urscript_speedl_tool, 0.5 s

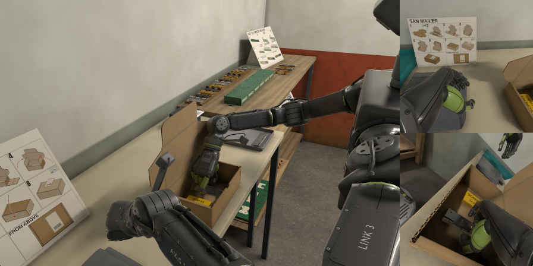R 20 631 835, 0 100 -1, -46 -1 -89, 30, tips 15 16 107, 16 78 108, 6 44 68, -10 41 60, -22 41 54. L -144 481 523, 14 82 55, 97 -1 -24, 36, tips 15 -21 124, 21 -72 126, 4 -73 125, -12 -73 121, -27 -75 110. Base. Camera 638, -1 44 90, 100 2 0

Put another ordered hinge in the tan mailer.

speedl(in_tool([0.000, -0.002, -0.036, 0.00, 0.00, 0.00]), a=5) # right
rq_move(177) # right
set_thumb([0.000, 0.000, -0.002]) # right
set_index([0.000, 0.000, 0.000]) # right
set_middle([0.000, -0.002, 0.011]) # right
set_ring([0.000, 0.000, 0.003]) # right
set_little([-0.002, 0.002, 0.002]) # right
speedl(in_tool([0.000, 0.000, 0.000, 0.00, 0.00, 0.00]), a=5) # left
rq_move(159) # left
set_thumb([0.000, 0.000, 0.000]) # left
set_index([0.000, 0.000, 0.000]) # left
set_middle([0.000, 0.000, 0.000]) # left
set_ring([0.000, 0.000, 0.000]) # left
set_little([0.000, 0.000, 0.000]) # left
set_base([0.000, 0.000, 0.000])
